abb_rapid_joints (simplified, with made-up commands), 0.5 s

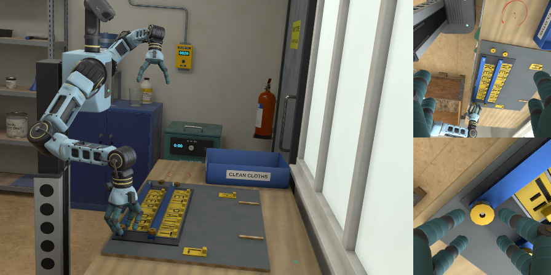R joints -34 33 42 101 44 -87 -67, 242 -568 56, 6 -5 -100, 76 64 2, 36, tips 18 -26 131, 19 26 131, -19 26 131, -19 -26 131. L joints 149 66 -114 132 -44 80 64, 301 140 445, -1 -34 -94, 100 0 -1, 112, tips 19 66 131, 19 -66 131, -19 -66 131, -19 66 131. Torso joints 845. Base. Camera 330 -1801 652, 12 97 -23, 99 -10 7
T_ROB_R: MoveAbsJ [-33.7,32.6,42.3,100.9,44.0,-87.0,-67.1], v10, fine, tool0;
T_ROB_R: g_MoveTo 36.3;
T_ROB_R: Set_thumb [18.1,-26.4,130.8];
T_ROB_R: Set_index [18.6,26.1,130.9];
T_ROB_R: Set_middle [-18.6,25.5,131.0];
T_ROB_R: Set_ring [-18.6,-25.7,131.1];
T_ROB_L: MoveAbsJ [149.0,65.6,-114.3,132.3,-43.8,79.7,63.7], v10, fine, tool0;
T_ROB_L: g_MoveTo 111.7;
T_ROB_L: Set_thumb [18.6,66.1,131.0];
T_ROB_L: Set_index [18.6,-66.1,131.0];
T_ROB_L: Set_middle [-18.6,-66.1,131.0];
T_ROB_L: Set_ring [-18.6,66.1,131.0];
Set_torso [845.5];
Set_base [0.0,0.0,0.0];

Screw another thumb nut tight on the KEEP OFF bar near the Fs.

T_ROB_R: MoveAbsJ [-42.5,42.3,38.4,100.1,58.2,-80.3,-131.3], v80, fine, tool0;
T_ROB_R: g_MoveTo 36.7;
T_ROB_R: Set_thumb [18.1,-26.2,130.8];
T_ROB_R: Set_index [18.6,26.2,130.9];
T_ROB_R: Set_middle [-18.6,25.2,130.5];
T_ROB_R: Set_ring [-18.6,-25.4,130.5];
T_ROB_L: MoveAbsJ [149.0,65.6,-114.2,132.3,-43.8,79.7,63.7], v10, fine, tool0;
Set_base [0.0,-0.1,0.0];
